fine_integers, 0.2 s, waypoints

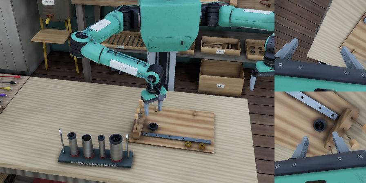R 572 -140 903, -1 -1 -100, 40 -92 0, 61. L 622 357 1048, 0 0 -100, 0 -100 0, 110. Camera 1808 -307 1923, -81 6 -59, 8 100 -1
57229,-13959,90331,30720,6347,-123,6098,62245,35655,104788,31408,6,-39,11000

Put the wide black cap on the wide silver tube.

57128,-13828,86619,30802,6137,-22,6098,62246,35624,104790,31407,0,-40,11000
